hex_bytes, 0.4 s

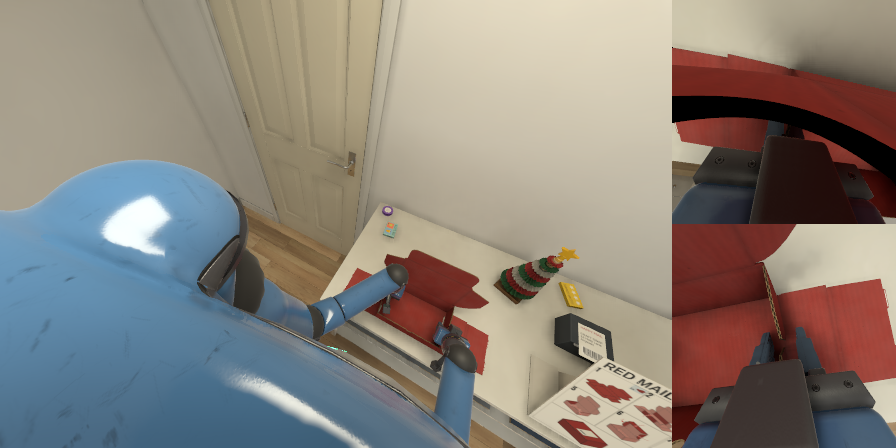R 399 885 178, 29 82 50, 86 0 -50, 34. L 202 892 310, 4 100 8, 88 0 -48, 6. Base. Camera 912, 0 80 60, 100 0 0

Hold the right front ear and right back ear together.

89F7E58D5800800800F04800800800800800800FFF800800800
